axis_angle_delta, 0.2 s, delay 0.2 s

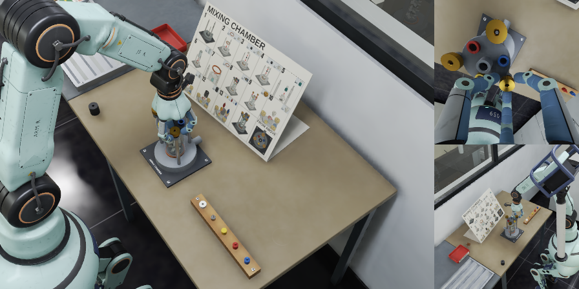R 358 57 189, 0 0 -100, -8 -100 0, 29, tips 0 -22 146, 20 11 146, -20 12 147. Base. Camera -9 -684 1235, 33 49 -81, 82 -57 -1

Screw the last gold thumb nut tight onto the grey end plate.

rotation: 0.00 0.00 1.00 51.8; gripper: 3.0; thumb: 0.0 -0.1 0.0; index: 0.1 0.0 0.1; middle: 0.0 0.0 0.0
base: 0.0 0.0 0.0
